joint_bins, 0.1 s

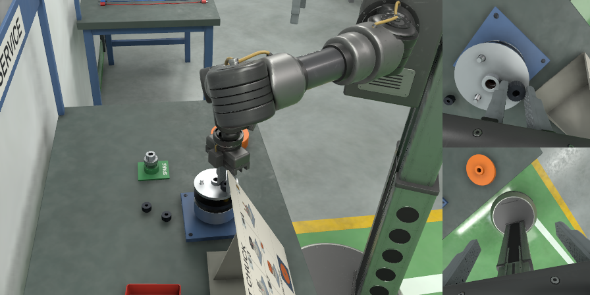R joints 116 14 -70 142 -84 35 -135, 299 -100 411, 0 0 -100, 0 -100 0, 110. L joints 99 58 -125 130 -65 -14 -148, 361 370 142, 0 0 -100, -81 58 0, 25. Torso joints 887. Base. Camera 130 1256 957, 21 -76 -61, -96 -29 3

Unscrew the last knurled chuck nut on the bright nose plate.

128 128 128 128 128 128 128 255 128 128 129 128 128 129 171 38 128 128 128 128
